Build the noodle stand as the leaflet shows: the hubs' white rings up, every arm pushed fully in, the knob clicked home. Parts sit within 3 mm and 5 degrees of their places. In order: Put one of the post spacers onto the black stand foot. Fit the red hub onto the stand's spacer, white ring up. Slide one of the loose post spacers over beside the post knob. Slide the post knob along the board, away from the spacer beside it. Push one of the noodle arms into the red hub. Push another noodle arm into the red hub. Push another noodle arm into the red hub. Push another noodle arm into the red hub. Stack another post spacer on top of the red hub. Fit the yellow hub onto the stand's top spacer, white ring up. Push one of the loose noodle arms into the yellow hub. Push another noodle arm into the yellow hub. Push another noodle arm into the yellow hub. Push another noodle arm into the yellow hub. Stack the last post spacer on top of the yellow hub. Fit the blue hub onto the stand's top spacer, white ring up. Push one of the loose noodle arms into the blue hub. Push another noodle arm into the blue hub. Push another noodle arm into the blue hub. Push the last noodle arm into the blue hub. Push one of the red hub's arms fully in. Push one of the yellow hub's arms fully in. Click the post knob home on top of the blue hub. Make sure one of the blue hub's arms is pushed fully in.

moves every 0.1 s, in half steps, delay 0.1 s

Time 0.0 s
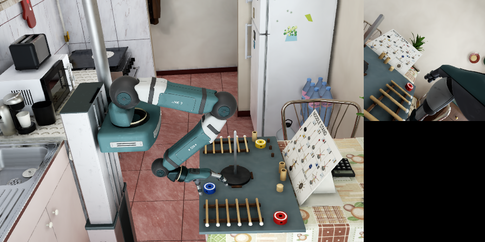C529 R513746546547588503588453494096t515488623i521606624m504606625e525650542

hold
Rm500498500
Ri498500500m500481499
Ri496500500m500456485
Ri495500500m501444462
Rm502457456
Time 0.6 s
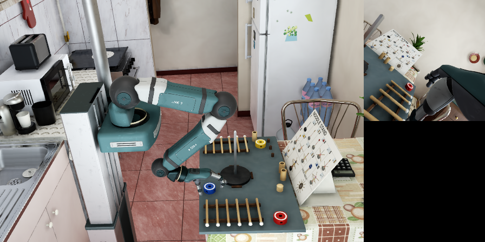C529 R513746546547588503588453494087t515488623i519605624m504574618e525650542

Ri498500500m502481467
Rm501495486
Rm501498493
Rt500501500i499499500m500500495
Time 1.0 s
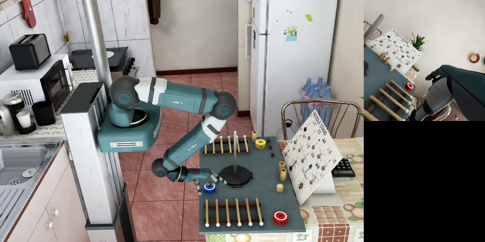C529 R513746546547588503588453494072t515488623i516605624m506544579e525650542

R507500499502500510500t500511501i499489501
R519498498500500527500t500514501
R534498500501500546500t500515501i500485501
R543498500502500562500t500513500i500487500
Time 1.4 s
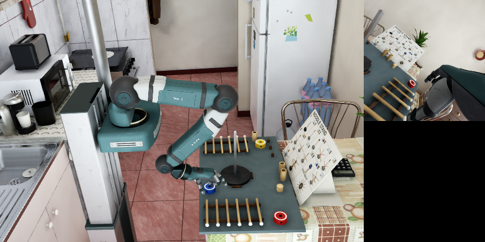C529 R515747546536593503593465494055t515499624i515595625m506544574e527643542

R547496500502500571500t500513500i500487500
R548492498501500572500t500503500i500499500
R550478494501500572500t500515499i501488499m500500499
R555450490500498570500t500504500i500496500m500499500
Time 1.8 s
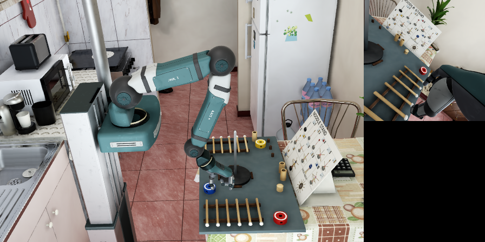C529 R524746546488599504599513494038t515510624i515584625m506544574e524608542

R550418485500496556500
R536392483500496531500t500498500m500500501
R523378481499496511500
R517374480499496502500
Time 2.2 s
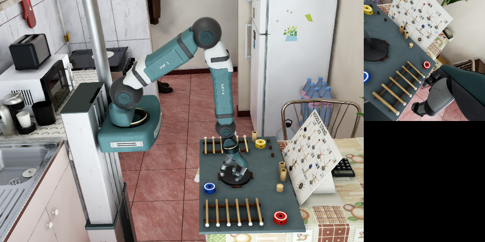C529 R532727544457590502590543496030t515515624i515578625m506543574e513584541

R517378480498496499500
R519378481498496499500
R517376480498494499500
R516378481498494499500
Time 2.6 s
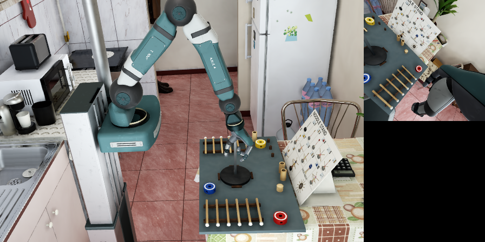C529 R535701540458591500591542498031t515515624i515578625m506544575e495564539

R516376481498496499500
R519376481498496499500
R519378481498494499500
R517378480498494499500
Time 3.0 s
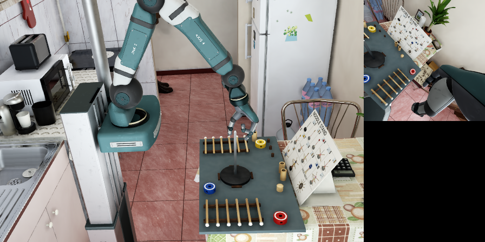C529 R539674536460591497591540500031t515515624i515578625m506544575e475552540

R517378480498496499500
R517376480498494499500
R519378476496494498500
R521380473495492497500
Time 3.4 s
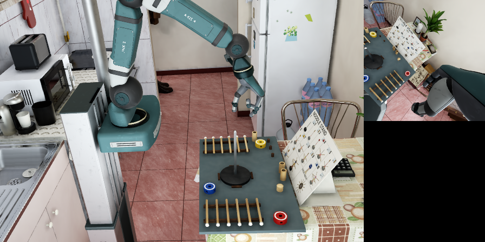C529 R543648531461592493592539504031t515515624i515578625m506544575e460548541

R524388463494488495500
R526408446489482490500
R525436434486478488500
R520468439486480488500
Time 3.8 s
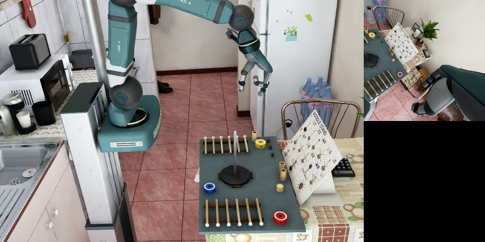C529 R548626522468593484593534511031t515515624i515578625m506544575e454547541

R515492454488486492500
R508500475494492495500
R502502492
hold
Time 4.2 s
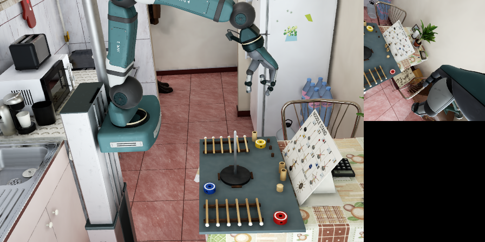C529 R551624514475594475594530517031t515515624i515578625m506544575e454547540

hold
B500500499
B500500495
B500500487
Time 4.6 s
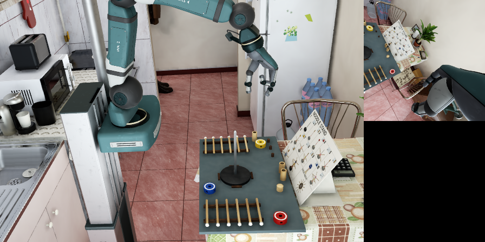C529 R551624514475594475594530517031t515515624i515578625m506544575e454547540

B499500479
R499500497 B499500471
B499500464
B499500457
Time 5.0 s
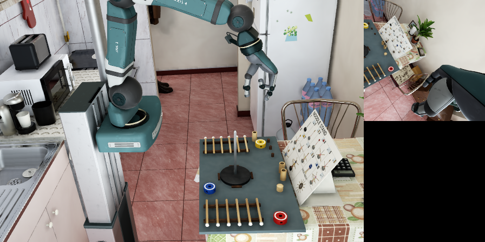C529 R548624506473594477595530511031t515515624i515578625m506544575e454547538

B498500450
B498500444
R499500497 B498500439
B498500433
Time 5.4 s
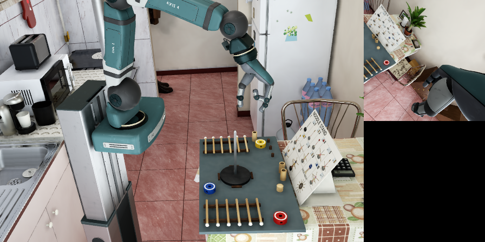C529 R540624488470594481595530496031t515515624i515578625m506544575e452547535

B498500428
B498500425
R498498499 B498500422
B498500418
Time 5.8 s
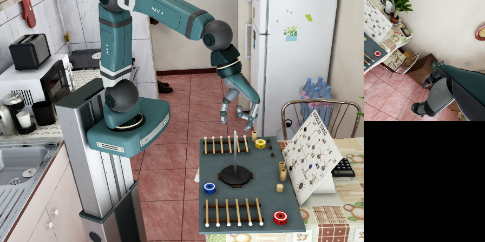C529 R525624465467594488592530476031t515515624i515578625m506544575e449547530

B497500416
B497500414
B497500414
B498500413
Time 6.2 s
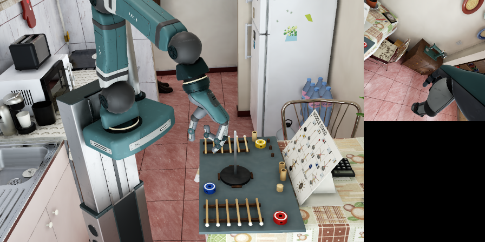C529 R501624443465594497584530454031t515515624i515578625m506544575e444547525

B498500414
B497500415
B497500418
R497500501 B497500420
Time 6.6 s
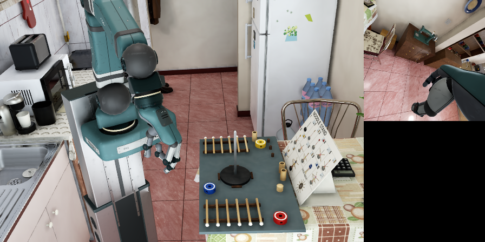C529 R473624428465594506570530435031t515515624i515578625m506544575e438547522

B498500423
B498500428
R500500500 B498500433
B498500439
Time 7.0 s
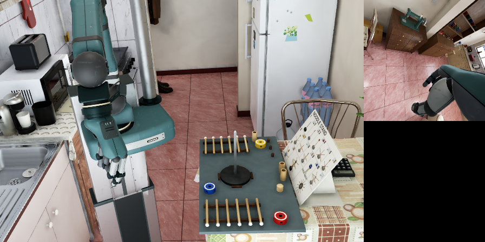C529 R446624421467594513553530421031t515515624i515578625m506544575e431547520

B498500445
R500500500 B498500450
B499500457
R500500500 B499500464
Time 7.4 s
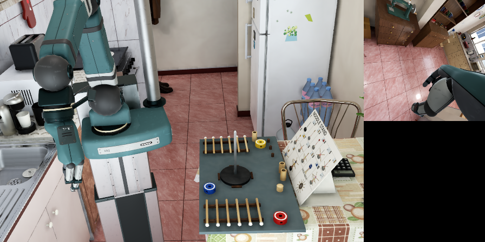C529 R425624420470594518540530413031t515515624i515578625m506544575e427547520

B499500472
R502500501 B499500478
B500500486
B499500494
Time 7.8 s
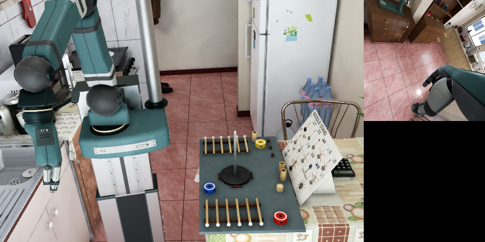C529 R415624420471594521533530410031t515515624i515578625m506544575e424547520

B495500499
B486500501
R500498504 B474500501
B462500500
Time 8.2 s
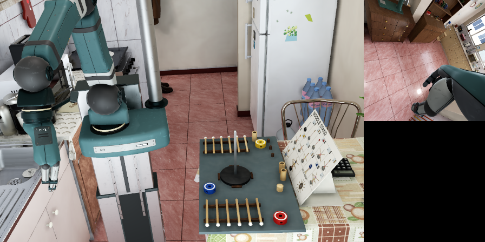C529 R415625423471593521533530410031t515515624i515578625m506544575e424547523

B453500500
B445500500
B439500500
B434500500
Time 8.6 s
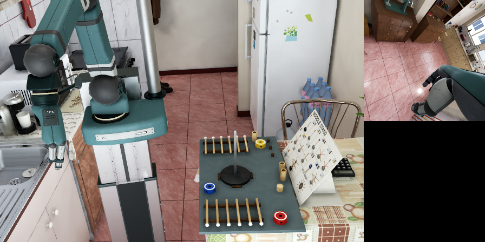C529 R413624441471594521533530410031t515515624i515578625m506544575e421547541

B432500500
B431500501
B434500501
B438500501
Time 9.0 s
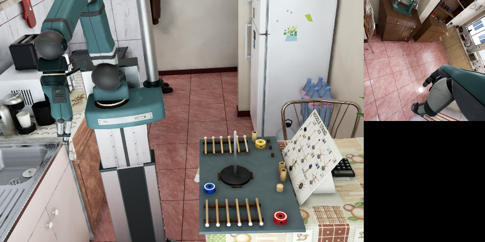C529 R409624474471594520533530410031t515515624i515578625m506544575e418547570

B444500500
B451500500
B460500501
B470500501
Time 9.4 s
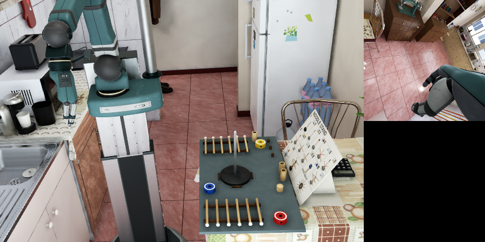C529 R406624497471594520533530410031t515515624i515578625m506544575e415547594

B482500500
B493500500
B499500505
B501500512
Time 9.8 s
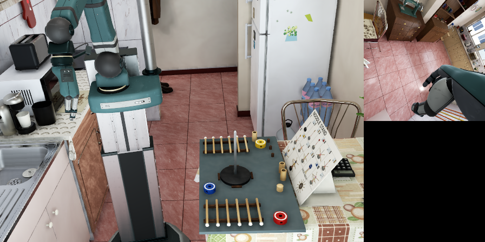C529 R405624503471594520533530410031t515515624i515578625m506544575e414547603

B500500521
B499500529
R501498503 B498500537
B498500543
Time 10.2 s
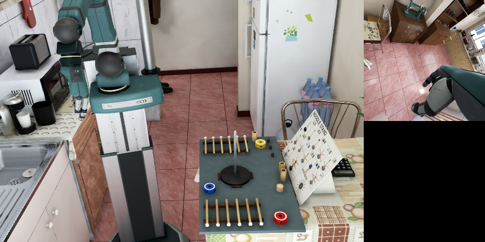C529 R412624502470594519538530412031t515515624i515578625m506544575e415547603

R501500498 B498500550
B499500557
R502500501 B498500562
B498500568
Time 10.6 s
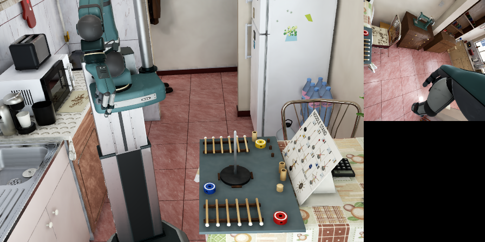C529 R433624505468594514552530420031t515515624i515578625m506544575e419547604

B497500573
B498500576
B497500579
B497500582
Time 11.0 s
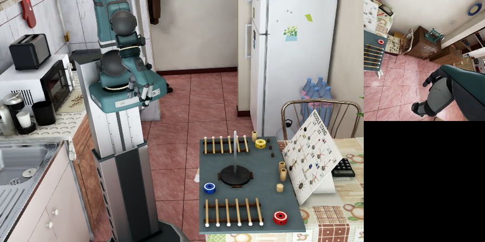C529 R459624513465594506568530433031t515515624i515578625m506544575e424547607

B497500584
B498500586
R502500501 B497500587
B497500586
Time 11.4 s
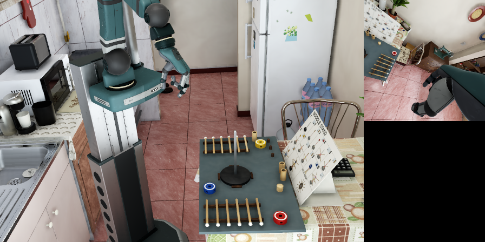C529 R486624530465594498583530452031t515515624i515578625m506544575e429547611

B497500584
B497500582
B497500580
B498500577
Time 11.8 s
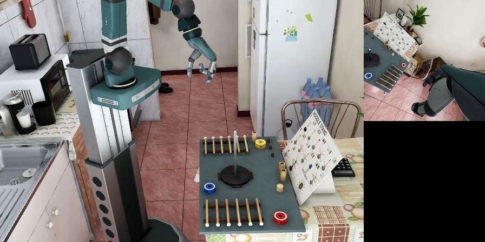C529 R506624549466594490591530471031t515515624i515578625m506544575e432547617

B498500572
R500500500 B498500567
B497500562
B498500556
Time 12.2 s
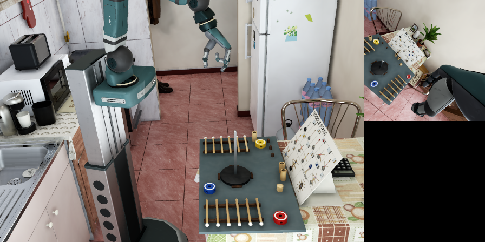C529 R521624572469594483595530491031t515515624i515578625m506544575e435547622

R498500499 B498500549
R501500498 B499500542
B499500535
B499500528
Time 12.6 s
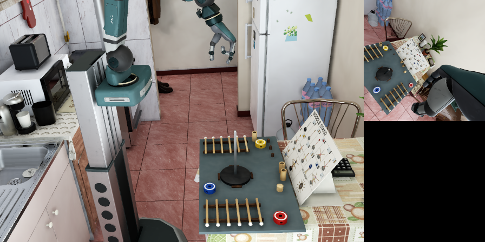C529 R529624591472594478595530507031t515515624i515578625m506544575e435547627

R498500499 B499500520
B499500512
R499500497
hold
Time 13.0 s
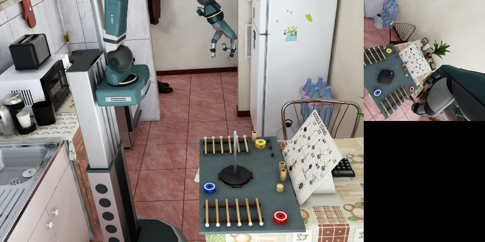C529 R530624597473594477595530512031t515515624i515578625m506544575e435547628

hold
hold
hold
R500502500
R500510500e500510500
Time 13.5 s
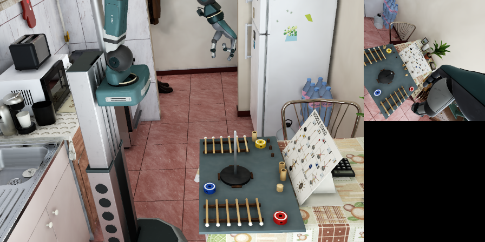C529 R530624597473594477595530512031t515515624i515578625m506544575e435547628

R500518500e500520500
R500526500e500528500
R500532500e500534500
R500542500e500540500
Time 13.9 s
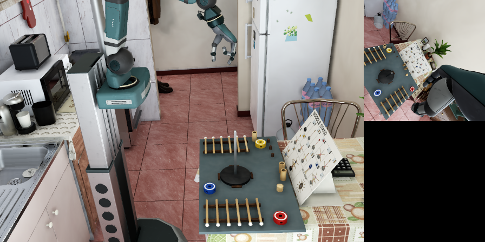C529 R530629597473594477595530512031t515515624i515578625m506544575e435550628

R500548500e500544500
R500554500e503544499
R500550500e500542500
R500544500e500542500
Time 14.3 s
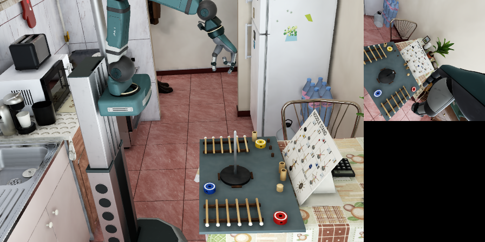C529 R530638597473594477595530512031t515515624i515578625m506544575e435559628

R500540500e500542500
R500540500e500542500
R500542500e500542500
R500542500e500542500
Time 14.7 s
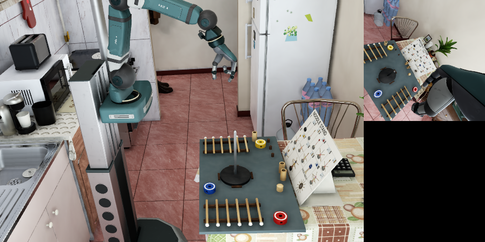C529 R530648597473594477595530512031t515515624i515578625m506544575e435568628

R500542500e500542500
R498540499e500542500
R498540499e500542500
R501542498e500542500
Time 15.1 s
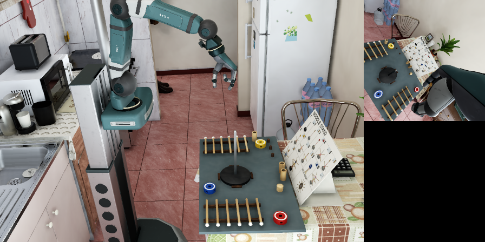C529 R530657597473594477595530512031t515515624i515578625m506544575e435577628

R501542498e500542500
R500540500e500542500
R500542500e500542500
R500542500e500542500
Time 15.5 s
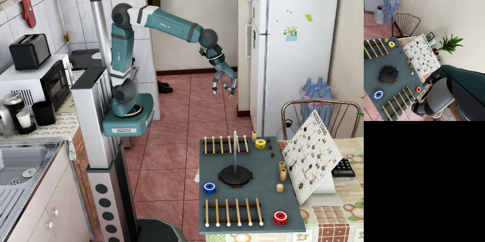C529 R530666597473594477595530512031t515515624i515578625m506544575e435586628

R500540500e500542500
R500540500e500542500
R500542500e500542500
R500544500e500542500
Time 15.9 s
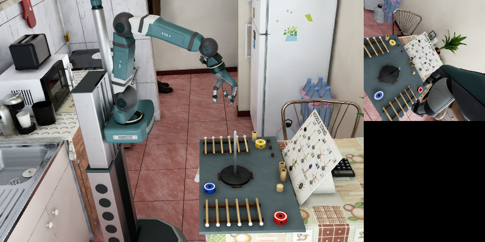C529 R530675597473594477595530512031t515515624i515578625m506544575e435595628

R500544500e500542500
R500540500e500542500
R500540500e500542500
R500540500e500542500
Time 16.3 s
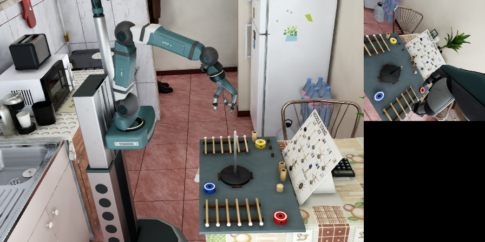C529 R530684597473594477595530512031t515515624i515578625m506544575e435604628

R500542500e500542500
R500542500e500542500
R498542499e500542500
R498536499e497542501
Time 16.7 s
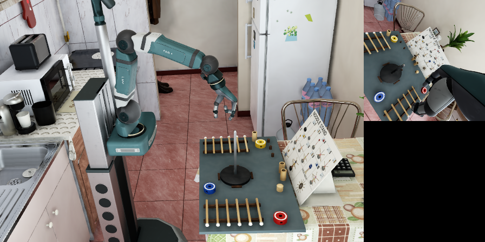C529 R530692597473594477595530512031t515515624i515578625m506544575e435613628

R500528500e497542501
R500520500e497530501
R500512500e500516500
hold
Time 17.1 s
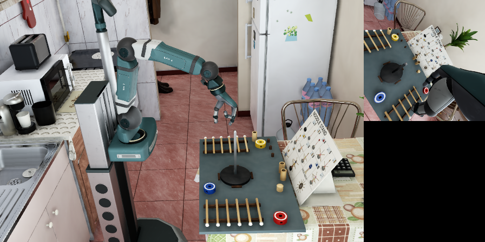C529 R530698597473594477595530512031t515515624i515578625m506544575e435621628

hold
hold
hold
R519520503502504496500t500502500i500498500
R541540508503508495500t500506500i500494500m500500498
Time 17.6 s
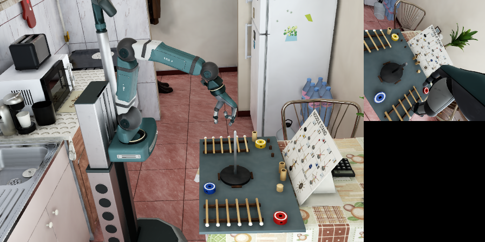C529 R530699597474594477595529511031t515515624i515578625m506544575e435621628

R564564511505512491500t500503500i500498500m500500499
R579578513506514488500t500506499i500494499m500500498
R586588517509516487500t500499500i500502500m500500501
R587590518509518487500i500502500
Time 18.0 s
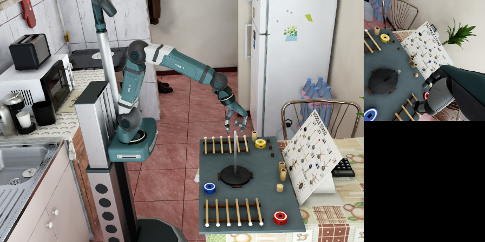C529 R544713599478596483597523504023t515520624i515573625m506544573e446624626

R589590519510518485500
R587588518510518485500
R589588519510518485500t500499500
R590590517512518486500
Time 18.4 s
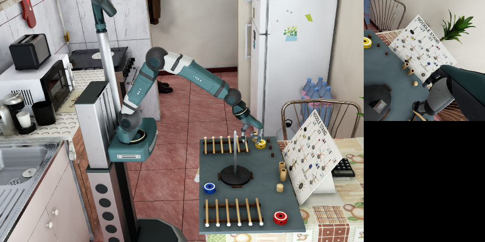C529 R563732603485599493599515492027t515518624i515576625m506544574e464631623

R588590516512518486500
R587590518513518484500
R587588518513518484500
R587588518513518484500
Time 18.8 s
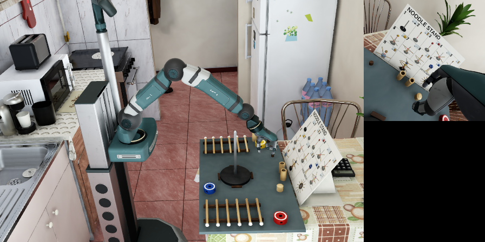C529 R582750607494600503598507480027t515518624i515576625m506544574e482645621

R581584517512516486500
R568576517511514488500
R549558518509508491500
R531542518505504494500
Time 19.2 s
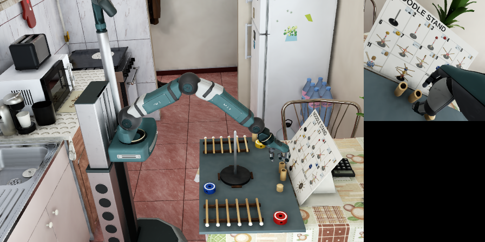C529 R598767611502599512595502470027t515518624i515576625m506544574e496662621

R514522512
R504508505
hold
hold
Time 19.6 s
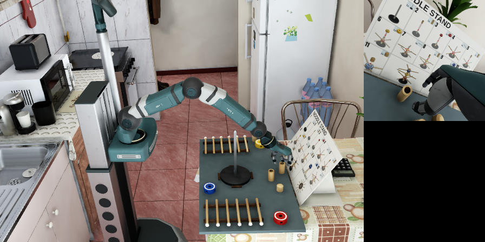C529 R601771614504599513595500469027t515518624i515576625m506544574e499668622

hold
R503512511500498500500
R507526522500496500500
R509534527500496500500
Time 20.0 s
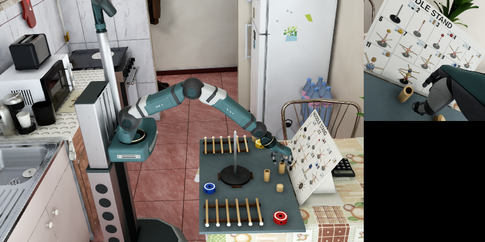C529 R601772614504599513595500469027t515518624i515576625m506544574e500669622

R507534526500496500500
R508530524500496500500
R506526519500496500500t500505500i500495500
R503514511
